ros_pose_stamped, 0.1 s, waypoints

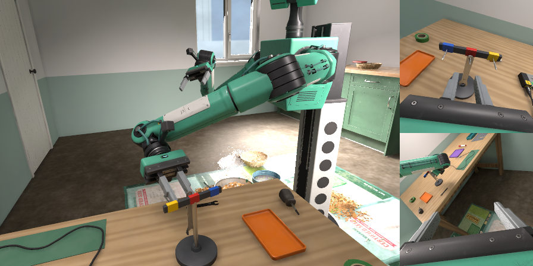R 511 5 272, 42 75 -50, 75 -60 -27, 110. L 611 627 113, -35 83 -42, 92 40 1, 31. Camera 629 1113 430, -12 -94 -33, -99 14 -3
right_pose: {position: {x: 0.5112, y: 0.0054, z: 0.2718}, orientation: {x: -0.808, y: -0.314, z: -0.385, w: 0.316}}
right_gripper: {position: 0.1100}
left_pose: {position: {x: 0.6111, y: 0.6273, z: 0.1130}, orientation: {x: -0.461, y: -0.706, z: -0.300, w: 0.446}}
left_gripper: {position: 0.0310}

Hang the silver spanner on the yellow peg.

right_pose: {position: {x: 0.5113, y: 0.0055, z: 0.2711}, orientation: {x: -0.809, y: -0.314, z: -0.384, w: 0.315}}
left_pose: {position: {x: 0.5979, y: 0.6579, z: 0.0971}, orientation: {x: -0.465, y: -0.704, z: -0.301, w: 0.444}}
left_gripper: {position: 0.0280}
